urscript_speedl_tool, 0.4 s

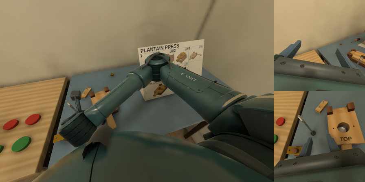R -230 370 196, -44 70 56, 80 3 60, 45. L -551 187 175, 17 7 98, 94 29 -19, 110. Base. Head -18 48. Camera 464, 0 74 67, 100 0 0

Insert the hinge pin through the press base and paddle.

speedl(in_tool([-0.022, -0.075, 0.091, 0.09, 0.70, -0.11]), a=5) # right
rq_move(151) # right
speedl(in_tool([0.000, 0.000, 0.000, 0.00, 0.00, 0.00]), a=5) # left
rq_move(0) # left
set_base([0.000, 0.000, 0.000])
set_head([0.00, 0.00])
